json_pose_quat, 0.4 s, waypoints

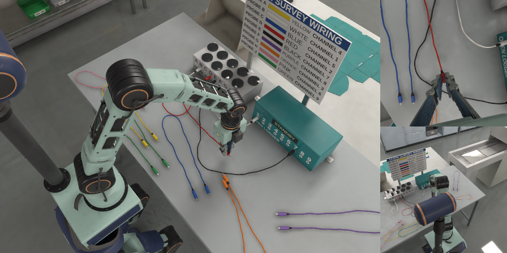R 456 -135 63, 1 0 -100, 100 -7 1, 11. Base. Camera -9 -526 1134, 33 43 -84, 78 -63 -2
{"arm": {"position": [0.456, -0.135, 0.063], "rotation": [0.004, 0.731, 0.682, 0.002], "gripper": 0.011}, "base": [0.000, 0.000, 0.000]}

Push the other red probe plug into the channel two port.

{"arm": {"position": [0.512, -0.130, 0.076], "rotation": [0.003, 0.448, 0.894, -0.001], "gripper": 0.000}}
